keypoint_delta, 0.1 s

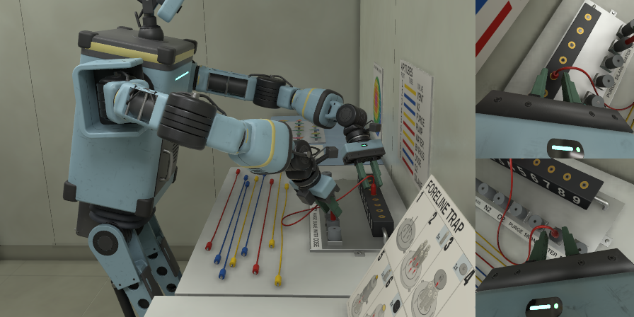R 209 495 1296, 49 79 37, 60 0 -80, 28. L 351 489 1466, 17 80 -58, -97 4 -22, 28. Base. Camera 570, -1 26 96, 100 5 0

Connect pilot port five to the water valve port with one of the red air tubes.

R499506499499501501498501501 L499508501499499501499500501 B500500500
